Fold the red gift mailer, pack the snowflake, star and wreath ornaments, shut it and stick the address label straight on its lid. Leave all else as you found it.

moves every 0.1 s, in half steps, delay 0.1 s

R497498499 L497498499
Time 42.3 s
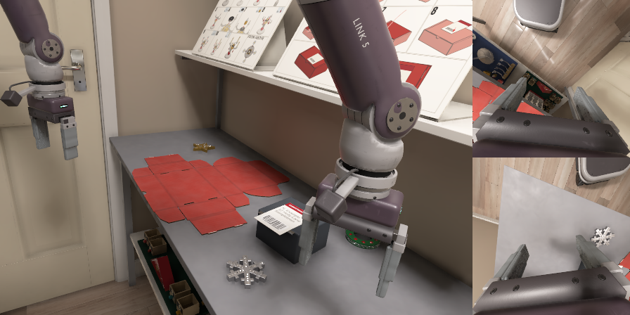C522 R543578339499600500414499552094e498470325 L404577430500600501414500551094e385458402

B502502498
B506508491
B513517483
B520525474
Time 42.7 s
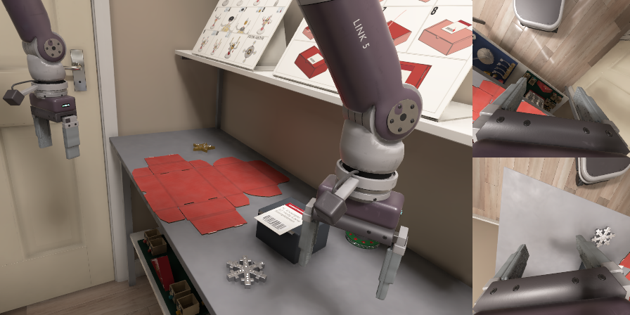C522 R542578338499600500416499554094e496470326 L405576432500600501415499553094e386458407

B526532467
B531539460
B536544453
B540548448
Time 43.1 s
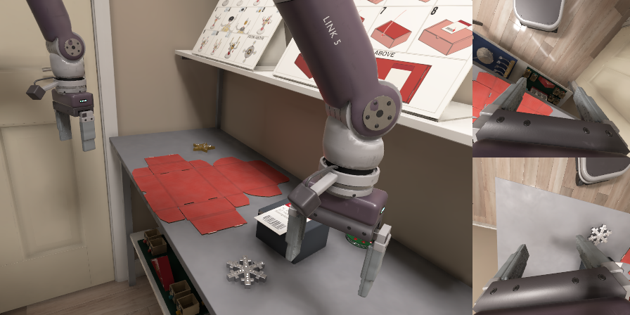C522 R536578340499600500423499563094e490470332 L412577449500600501422500562094e389458425

B542550446
B543552445
B544553444
B544552444
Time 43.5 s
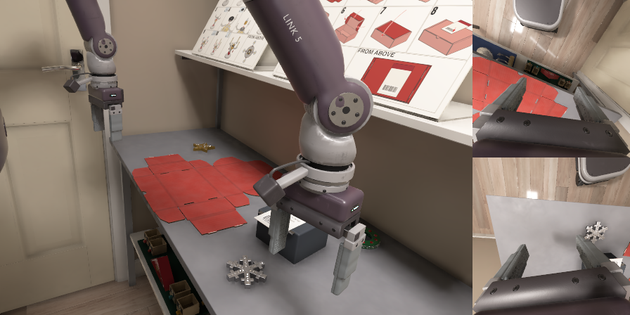C522 R531578342499600500432499574094e484470339 L422577468500600500432500573094e396458444

B541550447
B538546452
B534541456
B528535462
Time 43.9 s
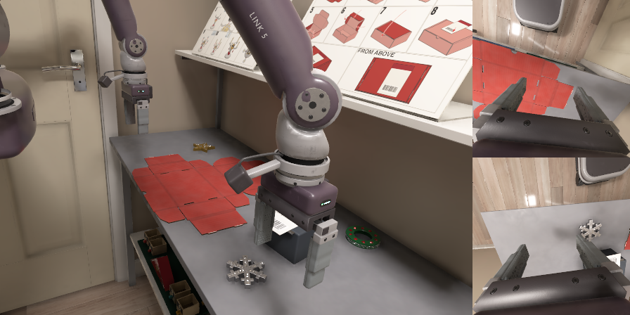C522 R524578345499600500445500583094e478470350 L437577487500600500444500583094e407458467

B523529470
B517522478
B510513486
hold
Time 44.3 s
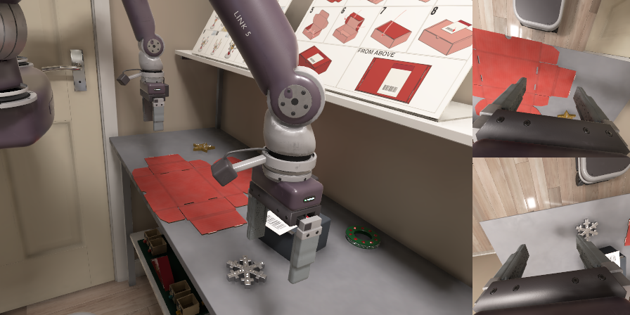C522 R521578347499600500452500588094e475470356 L446577495500600500451500587094e416458480

hold
hold
hold
hold
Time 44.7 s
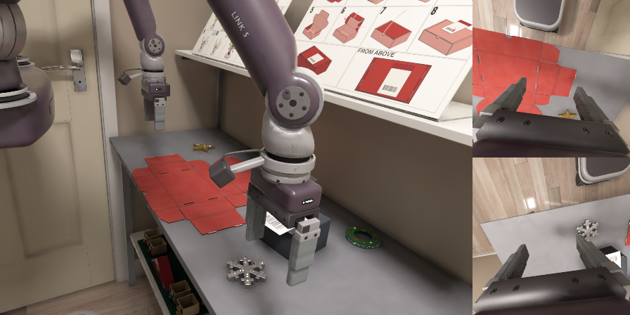C522 R521578346499600501452499588094e475470357 L446577495500600501451500587094e417458481

hold
hold
hold
hold
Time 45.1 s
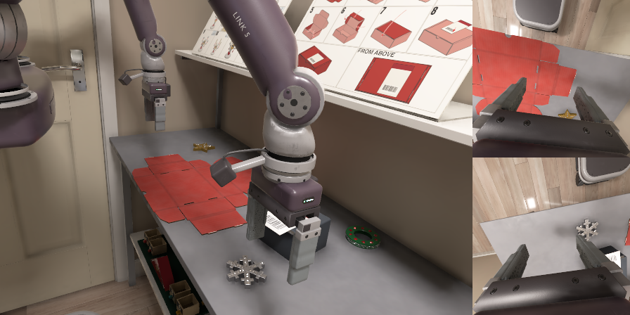C522 R521578346499600500452499588094e475470357 L446577495500600500451500587094e417458481

R497502501 L497504501
R499514502e502518501 L497516501e502518501
R499530502e502534501 L497530501e500534500
R497542501e502544501 L497544501e502546501
